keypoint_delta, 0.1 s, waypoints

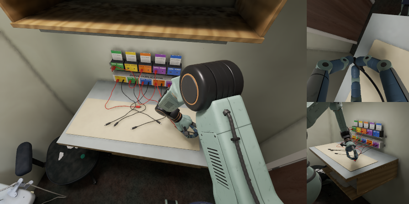R 236 651 320, 73 64 -24, -61 77 21, 11, tips 0 -19 147, 10 -2 142, -11 0 144. Base. Head 8 50. Camera 1554, 0 77 64, 100 0 0

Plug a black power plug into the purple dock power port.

R461434501507505555511498543t500500500i481499490m520497489 B500500500 E498501
